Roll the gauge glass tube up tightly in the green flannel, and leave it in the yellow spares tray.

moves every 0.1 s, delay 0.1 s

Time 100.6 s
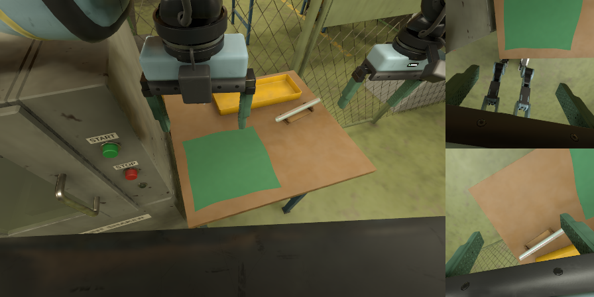C556 R584579336499600501400499495110e631541276 L493558303501600500600499505110e417519299

hold
B500499502
B499495508
B498491517
B496486525
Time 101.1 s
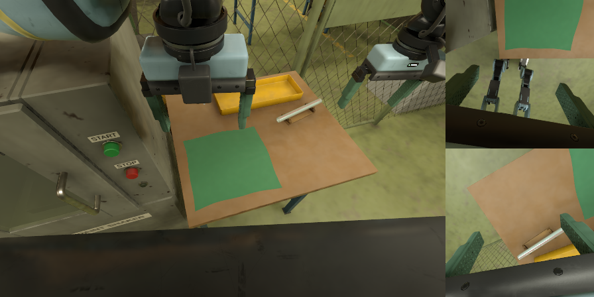C556 R584579336499600501400499496110e631541276 L493558303501600500600499505110e417519299

B495482533
B495478540
B495474547
B494470553
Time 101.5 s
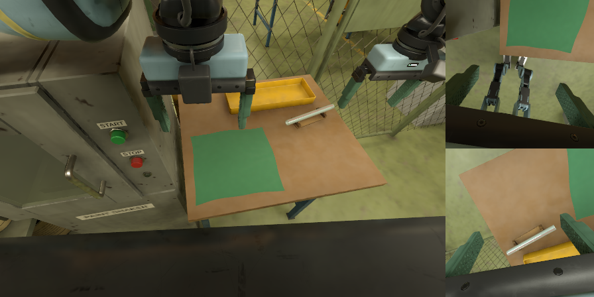C556 R584579336499600501400500496110e631541277 L493558303501600500600499505110e417519299

B493468557
B493466560
B493465563
B493463566
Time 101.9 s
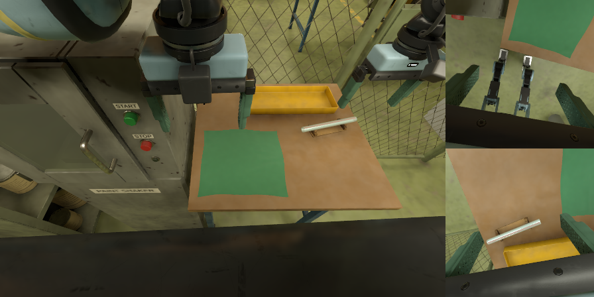C556 R584579336499600501400499496110e631541277 L493558303501600500600499505110e417519299

B493462568
B493463567
B493464565
B493466562
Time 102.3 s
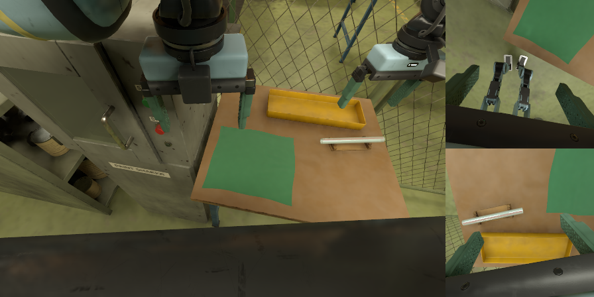C556 R584579336499600501400499496110e631541277 L492558303501600500600499505110e417519299

B493467559
B494470554
B495472550
B495476544
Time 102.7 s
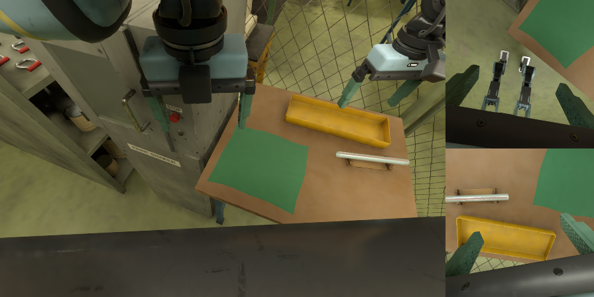C556 R584579336499600501400499496110e631541277 L492558303500600500600499505110e417519299

B495480537
B496484529
B497488521
B498493513
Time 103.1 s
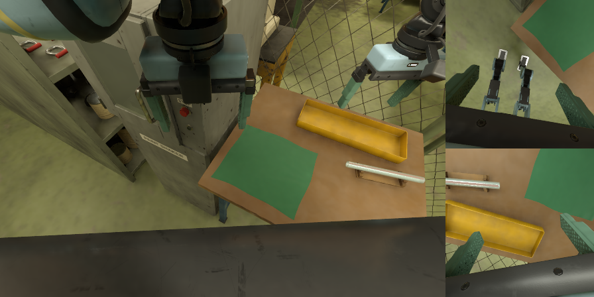C556 R584579336499600501400499496110e631541277 L493558303500600500600500505110e417519299

B499497506
hold
hold
hold
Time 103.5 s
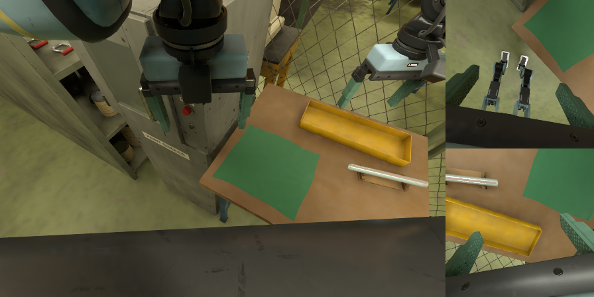C556 R584579336499600501400499496110e631541276 L493558303501600500600499505110e417519299

hold
R504503498500505500460
R508506496500511500460
R515511493500519500460
R521515490500527500460
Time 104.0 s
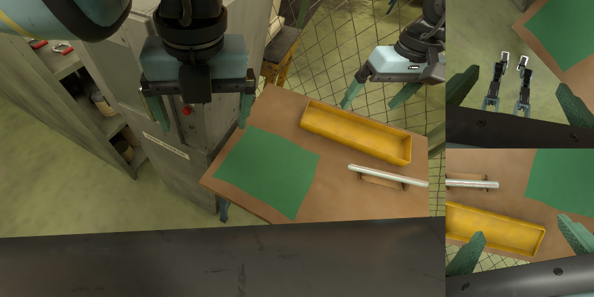C556 R587581335499600501400499507089e633542273 L493558303500600500600499505110e417519299

R524517488500532500465
R525518487500533500500
R525518487500533500500
R526518488500534500500
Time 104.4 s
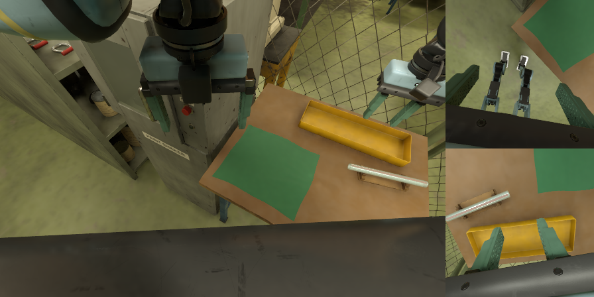C556 R597588330500600501415499553046e639544263 L493558303501600500600499505110e417519299

R526519488500534500500
R525519487500533500500
R525518487500533500500
R526518487500534499500
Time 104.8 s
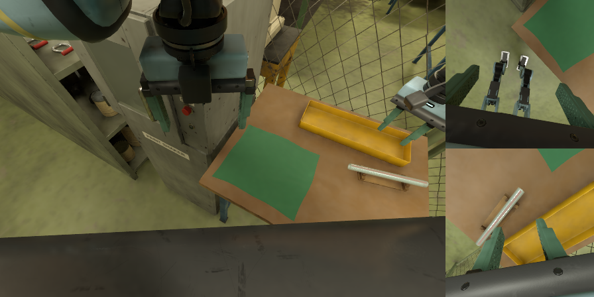C556 R608597324500600501453499588046e643544253 L493558303501600500600499505110e417519299

R527519487499536499500
R527521487500537500500
R525523488500536500500
R521525489500531500500
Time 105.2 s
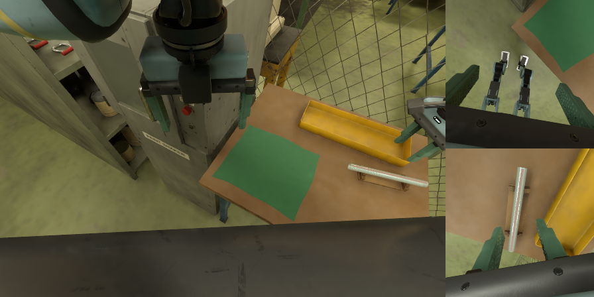C556 R620606319500600500506500600046e645544245 L493558303501600500600499505110e417519299

R514527493500519500500
R507526497
R502521499
R501516499
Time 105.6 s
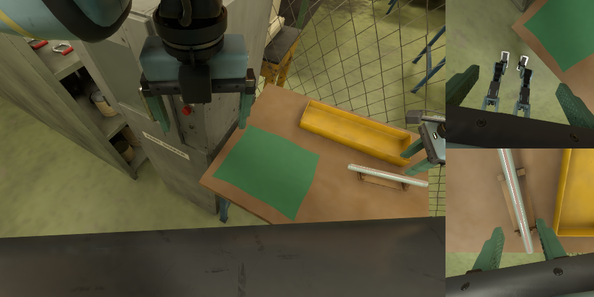C556 R626617316500600500529501596046e645545244 L493558303500600500600500505110e417519299

R500508500
hold
hold
R500500500
hold
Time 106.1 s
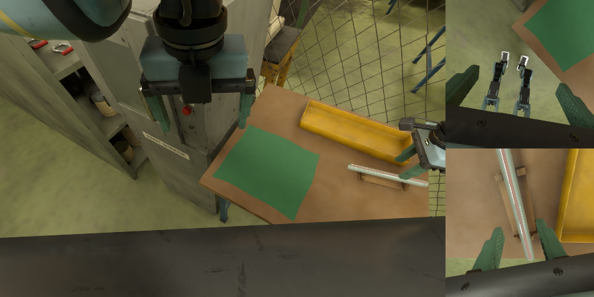C556 R626620316500600500529500596046e645546244 L493558303500600500600500505110e417519299

R500503500500500500488
R500507500
R500512500
R500519500
R499522500
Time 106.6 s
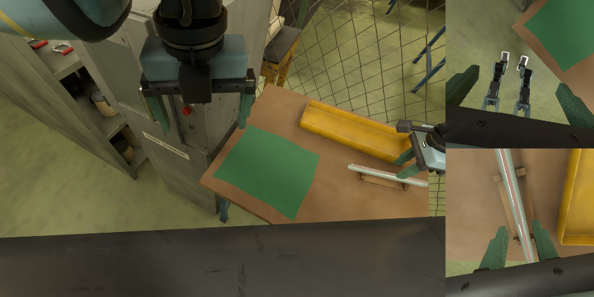C556 R626624316500600500529500596034e645547245 L493558303500600500600500505110e417519299

R500521499
R500516499
R500511500e499499504
R500506500
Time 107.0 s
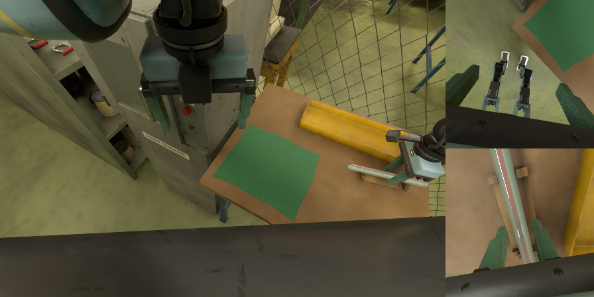C556 R625633316500600500529500596034e644548247 L493558303500600500600500505110e417519299

hold
hold
hold
R500500500500500500480
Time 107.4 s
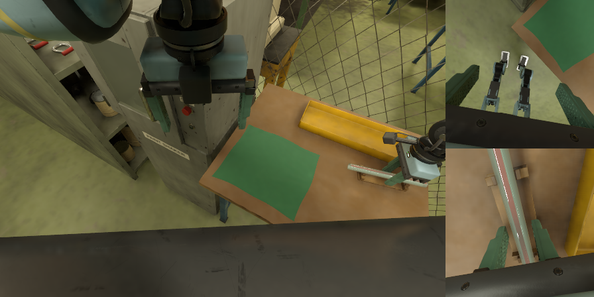C556 R626634316500600500529500596034e644548248 L493559303500600500600500505110e417519299

hold
hold
hold
hold
R500500500500500500492
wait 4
R500494500
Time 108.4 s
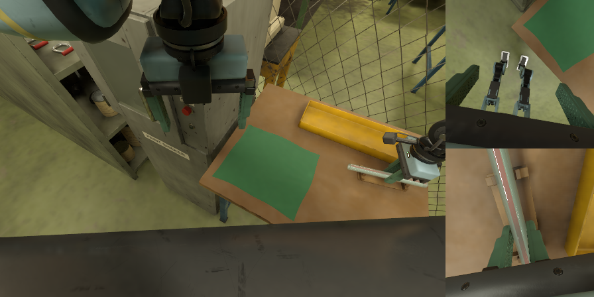C556 R626634316500600500529500596020e644548248 L493559303500600500600500505110e417519299

R499487500
R497478500
R493472500
R480476500500501500500
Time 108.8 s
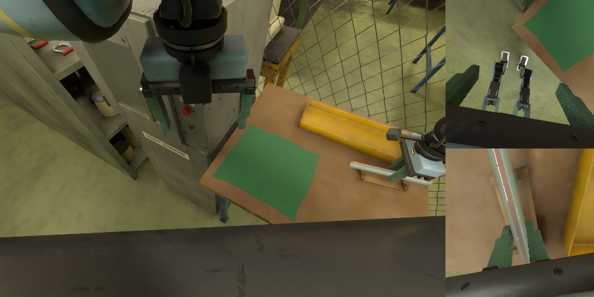C556 R624627316500600500529500596020e645546245 L493559303500600500600500505110e417519299

R464486499500502500500
R450494500500503499500
R443500499500504500500
R440502498500504500500
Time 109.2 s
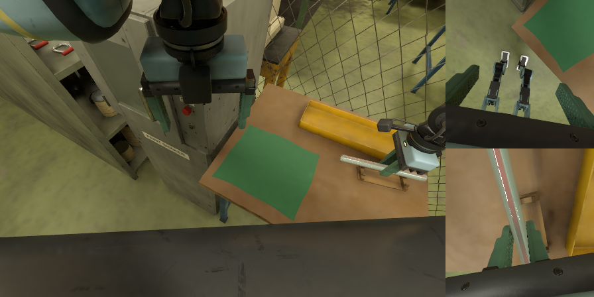C556 R607621316501600500533500595020e643548252 L493559303500600500600500505110e417519299

R439502498500504500500e487509533
R439502498500503500500
R439501498500503500500
R440502498500504501500
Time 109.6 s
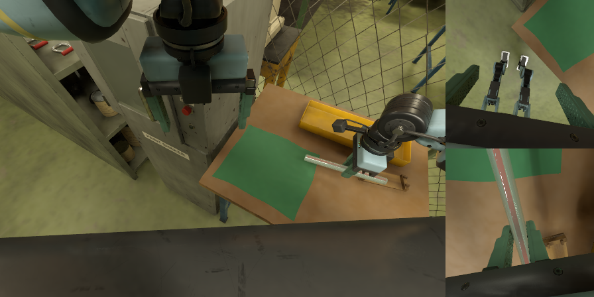C556 R580622315501600500538500593020e636553267 L493558303500600500600500505110e417519299

R439502498500504501500
R440502498501504500500
R439502499501504500500e461513540
R439502499500503500500
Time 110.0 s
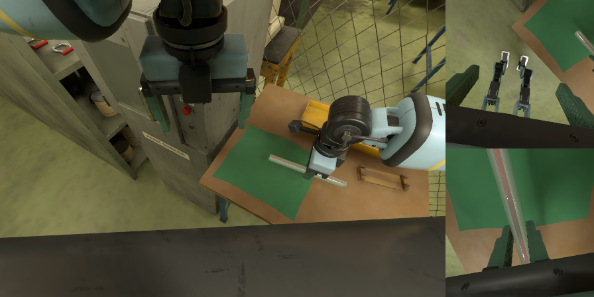C556 R553623314500600500543499590020e621560285 L493558303500600500600500505110e417519299

R443502498500503500500
R450507498500503501500
R463513499500503501500
R478520499
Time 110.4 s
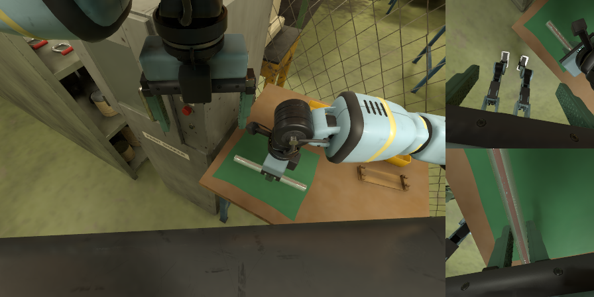C556 R530625313500600500548500588020e603566296 L493558303500600500600500505110e417519299

R491524499
R498520500
R500513500
hold
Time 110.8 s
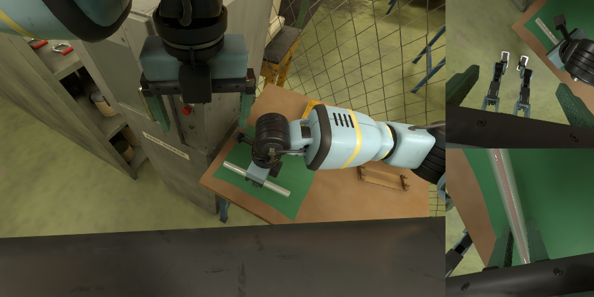C556 R525634313500600500549500587020e600571295 L493558303500600500600500505110e417519299

R501502500
R500500500
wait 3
R501501499
R502502498
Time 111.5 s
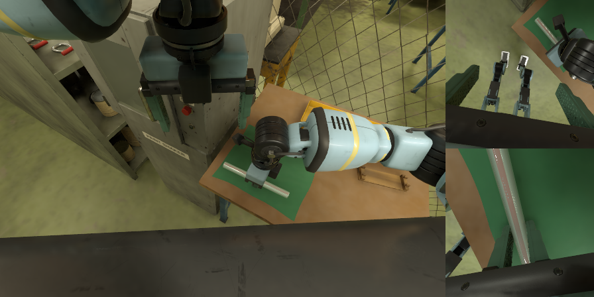C556 R526635313500600500549500587020e601571295 L493558303500600500600500505110e417519299

R503502497
R502502498
R501503499
R500503500
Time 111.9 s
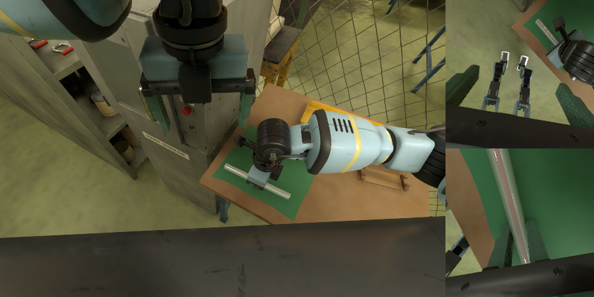C556 R527636312500600500549500587020e601572295 L493558303500600500600500505110e417519299

R500503500
R500503500
R500503500
R500500500
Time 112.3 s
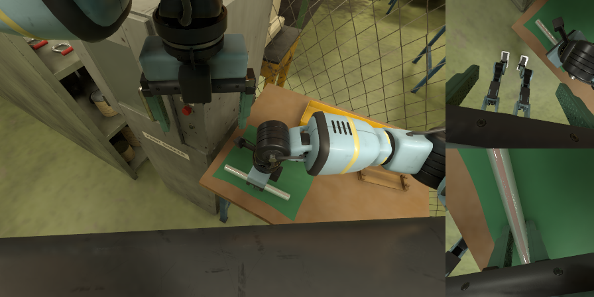C556 R527637312500600500548500587020e601572295 L493558303500600500600500505110e417519299

hold
hold
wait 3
R500500500500500500510
hold
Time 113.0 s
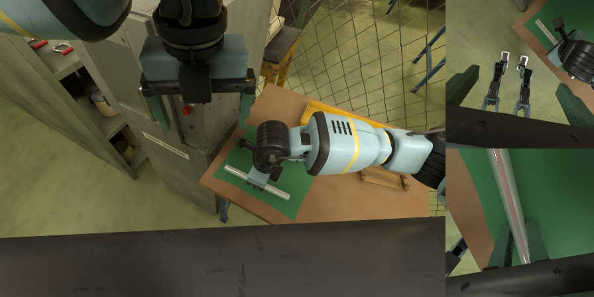C556 R527637312500600500549500587022e601572294 L493558303500600500600500505110e417519299

hold
hold
hold
R500499500
R500498500
